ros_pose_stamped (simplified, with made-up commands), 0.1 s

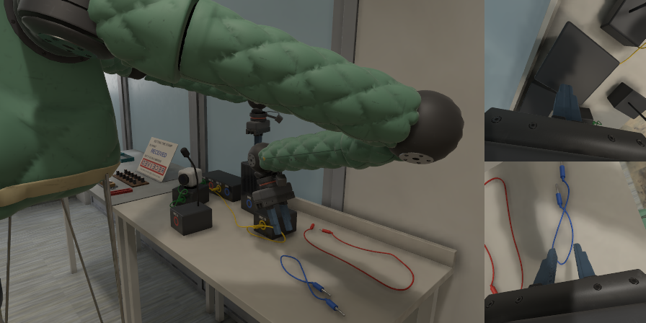R 597 -161 117, 0 -41 -91, -99 13 -6, 29. L 857 222 242, 0 0 -100, -96 -27 0, 0. Base. Camera -88 -784 539, 63 74 -24, 76 -65 0
right_pose: {position: {x: 0.5974, y: -0.1612, z: 0.1172}, orientation: {x: 0.641, y: -0.738, z: 0.159, w: 0.138}}
right_gripper: {position: 0.0294}
left_pose: {position: {x: 0.8567, y: 0.2220, z: 0.2422}, orientation: {x: -0.797, y: 0.603, z: 0.000, w: 0.000}}
left_gripper: {position: 0.0000}
base: {forward: 0.0000, left: 0.0000, turn_left: 0.000}

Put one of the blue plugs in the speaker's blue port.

right_pose: {position: {x: 0.5830, y: -0.2238, z: 0.1081}, orientation: {x: 0.619, y: -0.757, z: 0.144, w: 0.155}}
left_pose: {position: {x: 0.8570, y: 0.2217, z: 0.2426}, orientation: {x: -0.797, y: 0.603, z: 0.001, w: 0.000}}
base: {forward: 0.0000, left: 0.0001, turn_left: 0.000}
